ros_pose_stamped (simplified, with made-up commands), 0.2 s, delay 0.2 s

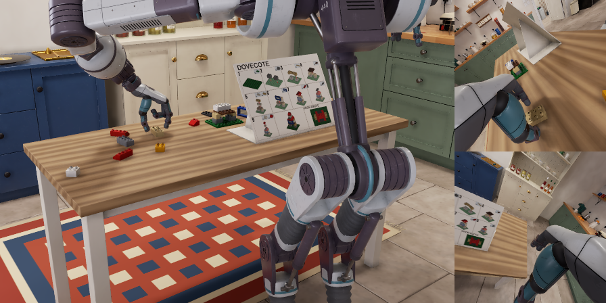R 406 -489 352, 0 0 -100, 100 0 0, 119, tips 21 -14 152, 30 130 154, 6 130 155. L 603 405 35, 0 -2 -100, -22 98 -2, 35, tips 21 -19 153, 21 -95 154, 9 -54 93. Base. Camera -1159 608 594, 90 -25 -35, -26 -97 0
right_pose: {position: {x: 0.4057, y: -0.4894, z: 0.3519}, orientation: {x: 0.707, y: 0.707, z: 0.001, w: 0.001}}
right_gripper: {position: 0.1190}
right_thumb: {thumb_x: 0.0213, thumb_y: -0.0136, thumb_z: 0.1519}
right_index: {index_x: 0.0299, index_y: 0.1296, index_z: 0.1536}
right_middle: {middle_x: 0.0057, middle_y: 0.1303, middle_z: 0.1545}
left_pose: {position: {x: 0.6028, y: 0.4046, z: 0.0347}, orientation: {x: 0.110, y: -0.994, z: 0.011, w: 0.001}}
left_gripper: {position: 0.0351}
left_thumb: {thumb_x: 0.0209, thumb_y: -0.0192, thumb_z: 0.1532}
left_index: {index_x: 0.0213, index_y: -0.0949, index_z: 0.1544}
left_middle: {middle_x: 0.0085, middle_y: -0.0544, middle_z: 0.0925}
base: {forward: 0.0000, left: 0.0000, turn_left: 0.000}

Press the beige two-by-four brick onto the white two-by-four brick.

right_pose: {position: {x: 0.4055, y: -0.4894, z: 0.3519}, orientation: {x: 0.707, y: 0.707, z: 0.001, w: 0.001}}
left_pose: {position: {x: 0.6026, y: 0.4039, z: 0.0259}, orientation: {x: 0.110, y: -0.994, z: 0.010, w: 0.000}}
left_gripper: {position: 0.0259}
left_thumb: {thumb_x: 0.0216, thumb_y: -0.0258, thumb_z: 0.1532}
left_index: {index_x: 0.0215, index_y: -0.0893, index_z: 0.1544}
left_middle: {middle_x: 0.0085, middle_y: -0.0545, middle_z: 0.0923}
base: {forward: 0.0000, left: 0.0001, turn_left: 0.000}
